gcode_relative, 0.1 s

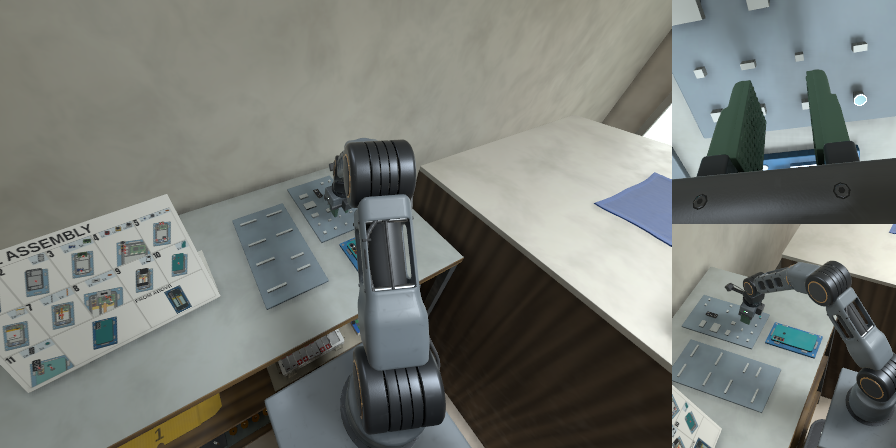R 575 -197 66, 22 0 -97, 0 -100 0, 30. Base. Head -29 47. Camera 10 128 691, 60 -33 -73, -48 -87 0

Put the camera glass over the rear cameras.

G91 G1 X23.4 Y0.5 Z-0.9 A-0.2 B-0.9 C0.0 S30.2
